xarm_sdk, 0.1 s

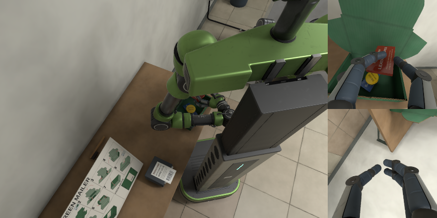R 549 -175 1026, 15 78 -61, -34 62 71, 4, tips 0 -11 145, 12 11 147, -12 10 146. L 253 100 984, 68 65 -33, 71 -70 8, 34, tips 0 34 145, 12 0 144, -12 -35 147. Base. Camera -374 395 2043, 48 -7 -88, -17 -99 -1
right.set_servo_cartesian([548.7, -174.9, 1026.0, 130.5, 20.8, -174.0])
right.set_gripper_position(29)
right.move_thumb(0.0, -11.0, 145.4)
right.move_index(11.5, 10.6, 146.6)
right.move_middle(-11.5, 10.2, 146.5)
left.set_servo_cartesian([253.2, 99.5, 984.2, 166.3, -69.8, 58.5])
left.set_gripper_position(228)
left.move_thumb(0.0, 33.7, 145.0)
left.move_index(11.5, 0.2, 143.6)
left.move_middle(-11.5, -34.7, 146.7)
base.move(0.0, 0.0, 0.0)

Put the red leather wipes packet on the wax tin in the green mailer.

right.set_servo_cartesian([548.6, -174.8, 1026.1, 130.5, 20.8, -174.0])
right.set_gripper_position(27)
right.move_thumb(0.0, -11.2, 145.4)
right.move_index(11.5, 9.9, 146.7)
right.move_middle(-11.5, 9.7, 146.4)
left.set_servo_cartesian([250.5, 111.4, 928.3, 190.3, -56.1, 37.4])
left.set_gripper_position(128)
left.move_thumb(0.0, 26.6, 144.1)
left.move_index(11.5, 0.5, 143.4)
left.move_middle(-11.5, -23.7, 144.8)
base.move(0.0, -0.1, 0.0)
